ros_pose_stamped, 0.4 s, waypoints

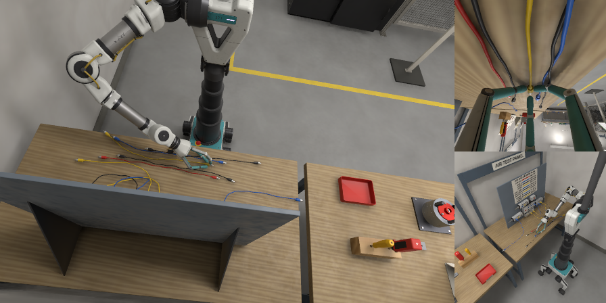R 411 28 816, 5 73 -68, -87 36 33, 18, tips 0 -15 199, 13 8 199, -14 8 199. Base. Camera 911 23 1964, -45 7 -89, -10 99 13
pose: {position: {x: 0.4112, y: 0.0280, z: 0.8157}, orientation: {x: -0.457, y: 0.794, z: 0.334, w: 0.222}}
gripper: {position: 0.0181}
thumb: {thumb_x: 0.0000, thumb_y: -0.0154, thumb_z: 0.1994}
index: {index_x: 0.0127, index_y: 0.0077, index_z: 0.1991}
middle: {middle_x: -0.0141, middle_y: 0.0078, middle_z: 0.1993}
base: {forward: 0.0000, left: 0.0000, turn_left: 0.000}

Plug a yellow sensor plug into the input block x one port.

pose: {position: {x: 0.4104, y: 0.0280, z: 0.8122}, orientation: {x: -0.457, y: 0.795, z: 0.333, w: 0.220}}
gripper: {position: 0.0000}
thumb: {thumb_x: 0.0000, thumb_y: -0.0039, thumb_z: 0.1977}
index: {index_x: -0.0024, index_y: -0.0036, index_z: 0.1925}
middle: {middle_x: -0.0138, middle_y: 0.0075, middle_z: 0.2001}
